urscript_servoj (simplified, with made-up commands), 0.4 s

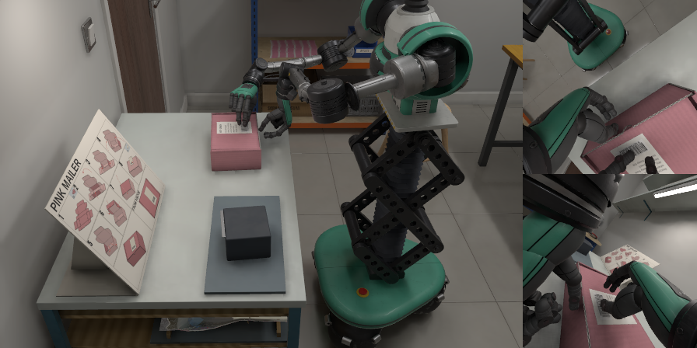R joints 33 33 -37 92 97 -45 -58, 518 -20 97, 20 54 -82, 30 76 57, 21, tips 15 29 124, 24 64 125, 6 65 125, -10 40 66, -22 39 60. L joints 81 16 -98 99 62 -80 -92, 449 -29 54, 77 1 -64, 64 0 77, 13, tips 15 -33 124, 23 -61 125, 7 -61 125, -10 -40 66, -22 -39 60. Torso joints 306. Base. Camera 545 1388 901, -5 -81 -58, -100 6 0
right: servoj([0.5701, 0.5716, -0.6370, 1.6059, 1.6970, -0.7893, -1.0102])
right: rq_move(200)
right: set_thumb([0.015, 0.029, 0.124])
right: set_index([0.024, 0.064, 0.125])
right: set_middle([0.006, 0.065, 0.125])
right: set_ring([-0.010, 0.040, 0.066])
right: set_little([-0.022, 0.039, 0.060])
left: servoj([1.4116, 0.2775, -1.7112, 1.7269, 1.0868, -1.3987, -1.6067])
left: rq_move(221)
left: set_thumb([0.015, -0.033, 0.124])
left: set_index([0.023, -0.061, 0.125])
left: set_middle([0.007, -0.061, 0.125])
left: set_ring([-0.010, -0.040, 0.066])
left: set_little([-0.022, -0.039, 0.060])
set_torso([0.306])
set_base([0.000, 0.000, 0.0000])

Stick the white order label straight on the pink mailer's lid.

right: servoj([0.5419, 0.5891, -0.6367, 1.6444, 1.6896, -0.7765, -0.9968])
right: rq_move(184)
right: set_thumb([0.016, 0.022, 0.126])
right: set_middle([0.006, 0.064, 0.125])
right: set_little([-0.021, 0.039, 0.059])
left: servoj([1.4114, 0.2766, -1.7108, 1.7239, 1.0879, -1.3982, -1.6091])
left: rq_move(216)
left: set_thumb([0.014, -0.031, 0.125])
left: set_index([0.023, -0.060, 0.126])
left: set_middle([0.007, -0.062, 0.125])
left: set_little([-0.021, -0.039, 0.060])
set_base([0.000, 0.000, 0.0001])
